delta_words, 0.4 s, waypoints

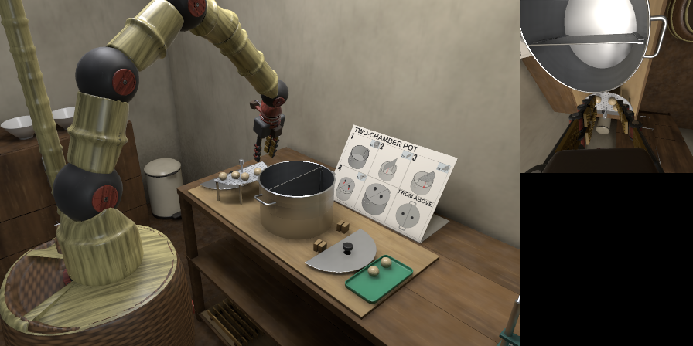R -6 601 1303, -14 89 43, -77 18 -61, 41. Base. Camera 860, -1 46 89, 100 3 0

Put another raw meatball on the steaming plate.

R right 101 down 1 near 121 cw 6 B500500500
